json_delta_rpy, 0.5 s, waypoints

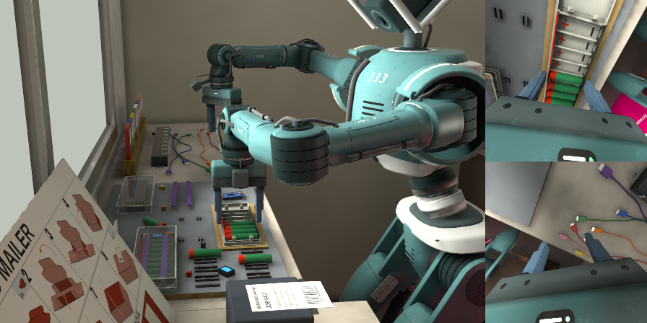R 403 -402 132, 0 0 -100, 67 -74 -1, 70. L 403 49 44, 0 0 -100, -100 0 0, 73. Base. Camera 517 1170 485, -10 -96 -27, -99 11 0

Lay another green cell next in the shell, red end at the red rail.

{"left": {"position": {"x": 20.8, "y": 33.1, "z": 21.4}, "rotation": {"roll": 0.0, "pitch": -0.1, "yaw": 0.0}}}
